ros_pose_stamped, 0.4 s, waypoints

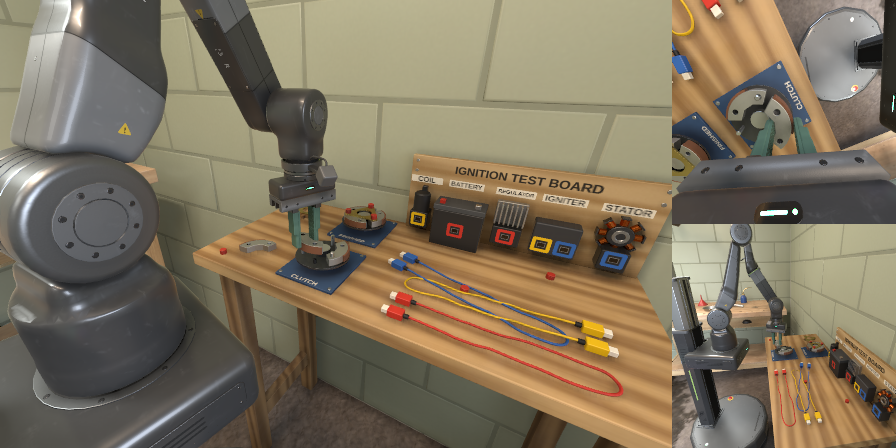R 374 17 78, 0 0 -100, -98 18 0, 27. Camera 39 -382 354, 66 62 -43, 69 -72 1
pose: {position: {x: 0.3742, y: 0.0170, z: 0.0784}, orientation: {x: 0.641, y: -0.767, z: 0.001, w: 0.002}}
gripper: {position: 0.0268}

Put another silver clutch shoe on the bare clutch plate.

pose: {position: {x: 0.3742, y: 0.0177, z: 0.0636}, orientation: {x: 0.641, y: -0.767, z: 0.001, w: 0.002}}
gripper: {position: 0.0001}
